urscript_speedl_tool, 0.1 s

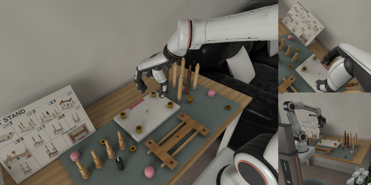R 11 467 555, 1 100 1, -82 1 58, 66, tips 22 21 177, 33 106 178, 9 111 178, -14 57 94, -30 55 85. Base. Camera 781, -6 65 76, 100 9 0

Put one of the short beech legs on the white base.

speedl(in_tool([0.180, 0.079, 0.053, 0.02, -0.02, -0.38]), a=5)
rq_move(158)
set_thumb([0.000, 0.026, 0.000])
set_index([0.000, 0.000, 0.000])
set_middle([0.000, 0.000, 0.000])
set_ring([0.000, 0.000, 0.000])
set_little([0.000, 0.000, 0.000])
set_base([0.000, 0.000, 0.00])
